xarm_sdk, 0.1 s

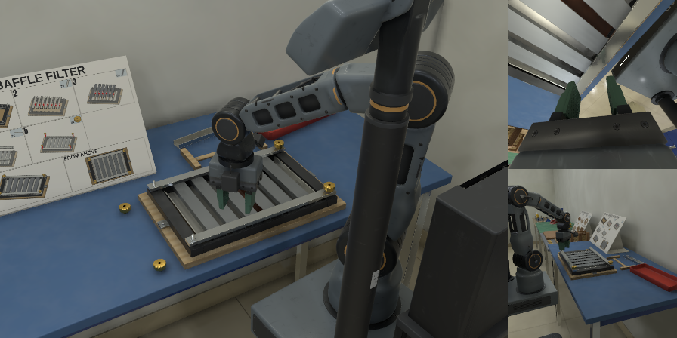R 303 143 90, -1 0 -100, -77 -63 1, 44. Base. Camera -434 637 766, 67 -49 -56, -58 -81 1
arm.set_servo_cartesian([302.6, 143.4, 90.0, 179.7, 0.3, -50.6])
arm.set_gripper_position(400)
base.move(0.0, 0.0, 0.0)

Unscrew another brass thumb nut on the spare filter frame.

arm.set_servo_cartesian([297.8, 100.0, 89.6, 179.4, -0.3, -75.6])
